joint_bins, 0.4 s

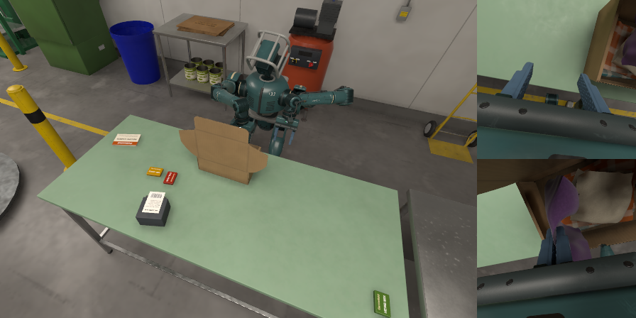R joints 112 -2 -86 44 -76 100 -124, 550 31 1029, 8 11 -99, -10 -99 -11, 3. L joints 143 49 -117 112 107 -81 56, 446 215 1020, 37 0 -93, -1 -100 0, 70. Torso joints 245. Base. Camera 1381 303 1857, -64 -22 -74, -36 93 2

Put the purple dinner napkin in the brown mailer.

126 121 129 117 128 129 107 0 128 128 128 128 128 128 128 162 128 128 128 128
